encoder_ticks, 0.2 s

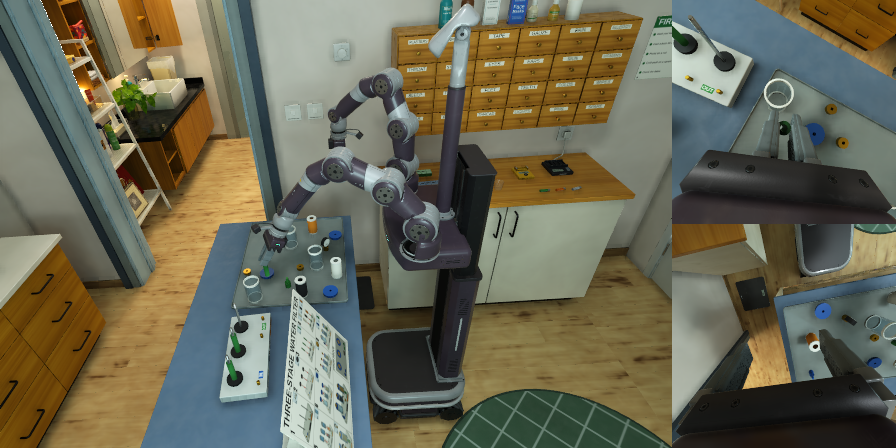R joints 37 2 10 119 0 49 -37, 299 -370 301, 0 0 -100, 0 100 0, 94. L joints -18 42 13 86 -60 22 -90, 604 85 166, 51 17 -84, 32 -95 0, 17. Torso joints 804. Base. Camera 308 1186 1111, 2 -81 -59, -100 3 -6
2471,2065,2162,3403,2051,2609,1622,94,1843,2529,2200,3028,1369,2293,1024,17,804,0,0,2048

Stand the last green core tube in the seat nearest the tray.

2471,2066,2162,3402,2051,2609,1623,94,1896,2536,2136,3033,1486,2310,877,12,804,0,0,2048
